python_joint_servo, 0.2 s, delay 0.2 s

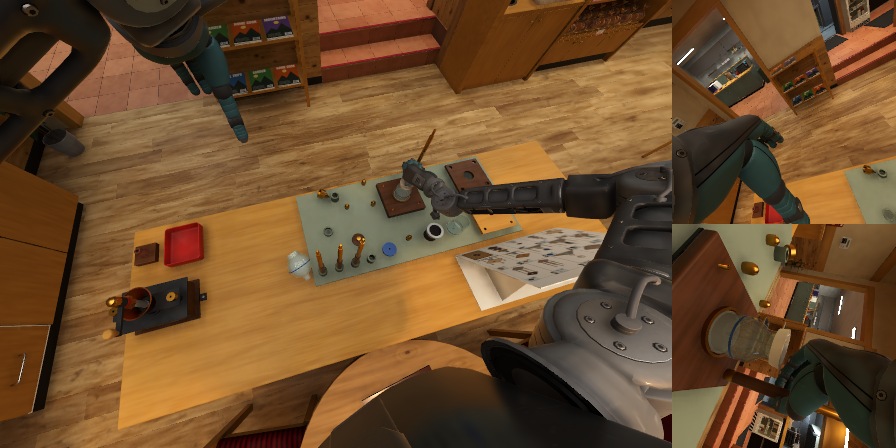R joints 56 83 -106 105 -42 -45 61, 494 -538 129, 55 -73 -41, 79 61 0, 12, tips 15 33 124, 24 60 125, 6 61 125, -10 40 64. L joints 111 14 -78 89 74 -97 72, 531 -39 564, 0 0 -100, -100 0 0, 96, tips 15 12 123, 21 -106 124, 4 -106 125, -13 -107 122. Torso joints 494. Head -31 67. Camera 210 -30 794, 33 -20 -92, -52 -86 0
right.servo_j([0.973, 1.456, -1.842, 1.840, -0.738, -0.793, 1.062])
right.gripper.move(0.012)
right.move_thumb(0.015, 0.033, 0.124)
right.move_index(0.024, 0.060, 0.125)
right.move_middle(0.006, 0.061, 0.125)
right.move_ring(-0.010, 0.040, 0.064)
left.servo_j([1.929, 0.249, -1.357, 1.549, 1.287, -1.701, 1.253])
left.gripper.move(0.096)
left.move_thumb(0.015, 0.012, 0.123)
left.move_index(0.021, -0.106, 0.124)
left.move_middle(0.004, -0.106, 0.125)
left.move_ring(-0.013, -0.107, 0.122)
torso.move(0.494)
head.move(-0.541, 1.171)

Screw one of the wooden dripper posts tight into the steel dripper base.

right.servo_j([0.974, 1.390, -1.818, 1.857, -0.515, -0.972, 0.948])
right.gripper.move(0.000)
right.move_thumb(0.018, 0.061, 0.112)
right.move_index(0.022, 0.047, 0.119)
right.move_middle(0.005, 0.046, 0.118)
right.move_ring(-0.010, 0.040, 0.060)
